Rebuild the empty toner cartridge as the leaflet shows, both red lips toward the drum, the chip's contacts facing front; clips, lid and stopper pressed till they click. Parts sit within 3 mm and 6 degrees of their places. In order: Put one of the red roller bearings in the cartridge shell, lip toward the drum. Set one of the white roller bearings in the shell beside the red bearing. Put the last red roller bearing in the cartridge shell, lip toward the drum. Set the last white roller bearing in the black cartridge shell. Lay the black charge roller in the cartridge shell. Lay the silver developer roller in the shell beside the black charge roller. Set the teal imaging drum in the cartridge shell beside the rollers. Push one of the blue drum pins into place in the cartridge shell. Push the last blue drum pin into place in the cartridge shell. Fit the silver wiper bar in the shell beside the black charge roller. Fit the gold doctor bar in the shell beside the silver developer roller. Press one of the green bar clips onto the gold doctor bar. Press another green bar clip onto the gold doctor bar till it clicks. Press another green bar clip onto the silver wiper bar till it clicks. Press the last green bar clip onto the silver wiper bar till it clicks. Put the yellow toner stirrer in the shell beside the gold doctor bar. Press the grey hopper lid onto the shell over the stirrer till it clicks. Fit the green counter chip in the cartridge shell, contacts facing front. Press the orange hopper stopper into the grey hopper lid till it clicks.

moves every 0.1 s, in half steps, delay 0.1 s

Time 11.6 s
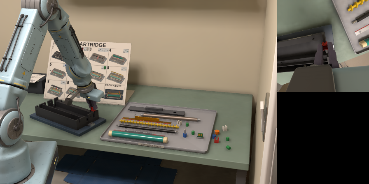C523 R448679622517596524580500441012e418561569

hold
R500504500498500498500
R498506500
R498508500
R500508500
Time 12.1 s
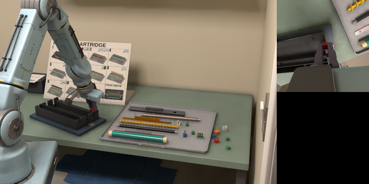C523 R448679622518596523580499441012e417562570

R498506502
R498506502
R498508502
R500512500
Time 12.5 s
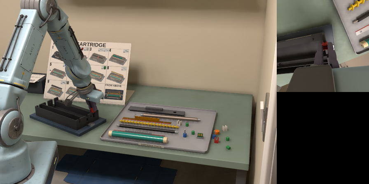C523 R447680622518596523580499440012e417562571

R500500500
hold
hold
hold
